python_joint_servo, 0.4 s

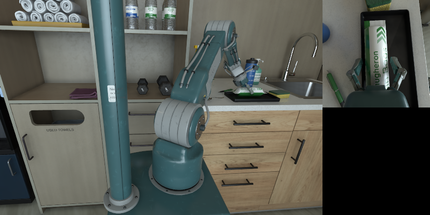R joints 36 47 70 136 -47 79, 524 -498 32, -1 -62 -78, -100 0 1, 62. Base. Camera -404 93 311, 92 -9 -37, -9 -100 2
arm.servo_j([0.636, 0.819, 1.222, 2.381, -0.825, 1.381])
arm.gripper.move(0.062)
base.move(0.000, 0.000, 0.000)

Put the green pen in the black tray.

arm.servo_j([0.635, 0.790, 1.206, 2.411, -0.855, 1.332])
arm.gripper.move(0.058)
